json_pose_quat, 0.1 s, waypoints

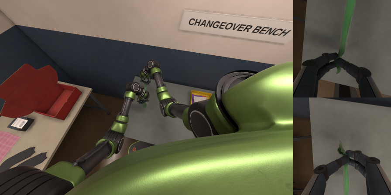R 628 -222 180, 0 0 -100, -40 -92 0, 0, tips 0 7 139, 12 17 146, -12 18 145. L 441 -140 181, 1 0 -100, -40 -92 0, 0, tips 0 -6 140, 12 -18 144, -12 -18 145. Base. Head -22 62. Camera 95 -26 951, 43 -17 -88, -37 -93 0
{"right": {"position": [0.628, -0.222, 0.180], "rotation": [0.000, 0.979, -0.206, 0.001], "gripper": 0.000, "thumb": [0.000, 0.007, 0.139], "index": [0.012, 0.017, 0.146], "middle": [-0.012, 0.018, 0.145]}, "left": {"position": [0.441, -0.140, 0.181], "rotation": [0.000, -0.979, 0.204, -0.003], "gripper": 0.000, "thumb": [0.000, -0.006, 0.140], "index": [0.012, -0.018, 0.144], "middle": [-0.012, -0.018, 0.145]}, "base": [0.000, 0.000, 0.000], "head": [-0.383, 1.083]}

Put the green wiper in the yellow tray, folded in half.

{"right": {"position": [0.610, -0.210, 0.187], "rotation": [0.000, 0.984, -0.176, 0.001], "thumb": [0.000, 0.022, 0.128], "index": [0.012, -0.005, 0.136], "middle": [-0.012, 0.003, 0.138]}, "left": {"position": [0.417, -0.140, 0.187], "rotation": [0.001, -0.984, 0.179, -0.003], "thumb": [0.000, -0.022, 0.128], "index": [0.012, -0.001, 0.138], "middle": [-0.012, -0.001, 0.138]}, "base": [0.000, 0.001, 0.000], "head": [-0.386, 1.082]}
